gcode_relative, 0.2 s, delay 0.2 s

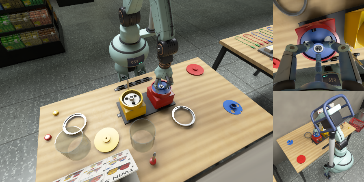R 440 5 141, 1 0 -100, -69 -72 -1, 31, tips 0 -24 146, 21 11 146, -20 11 146. Base. Camera 877 -322 718, -61 24 -76, 39 92 -3

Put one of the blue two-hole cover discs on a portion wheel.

G91 G1 X0.0 Y0.0 Z0.0 A0.0 B0.0 C0.0 S16.4
M100 (thumb) 0.0 -6.1 2.1
M100 (index) 8.0 5.0 4.0
M100 (middle) -7.1 4.0 4.1
